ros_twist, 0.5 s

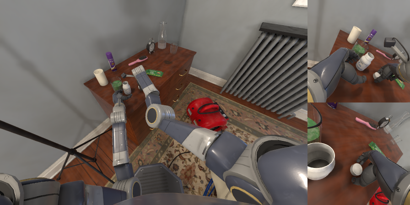R 721 12 16, 0 0 -100, 99 -10 0, 54, tips 14 12 124, 24 82 125, 6 81 125, -10 40 66, -22 39 59. L 609 118 66, 78 -51 -37, -55 -84 -1, 62, tips 15 -9 124, 21 -85 126, 4 -85 125, -12 -86 122, -27 -88 109. Camera 108 -9 577, 61 -8 -79, -13 -99 0

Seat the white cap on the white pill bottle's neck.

right_twist: {linear: {x: 0.000, y: 0.000, z: 0.001}, angular: {x: 0.00, y: 0.01, z: 0.25}}
right_gripper: {position: 0.054}
right_thumb: {thumb_x: 0.000, thumb_y: 0.000, thumb_z: 0.000}
right_index: {index_x: 0.000, index_y: 0.000, index_z: 0.000}
right_middle: {middle_x: 0.000, middle_y: 0.000, middle_z: 0.000}
right_ring: {ring_x: 0.000, ring_y: 0.000, ring_z: 0.000}
right_little: {little_x: 0.000, little_y: 0.000, little_z: 0.000}
left_twist: {linear: {x: 0.034, y: 0.011, z: -0.006}, angular: {x: 0.00, y: 0.01, z: 0.45}}
left_gripper: {position: 0.062}
left_thumb: {thumb_x: 0.000, thumb_y: 0.000, thumb_z: 0.000}
left_index: {index_x: 0.000, index_y: 0.000, index_z: 0.000}
left_middle: {middle_x: 0.000, middle_y: 0.000, middle_z: 0.000}
left_ring: {ring_x: 0.000, ring_y: 0.000, ring_z: 0.000}
left_little: {little_x: 0.000, little_y: 0.000, little_z: 0.000}
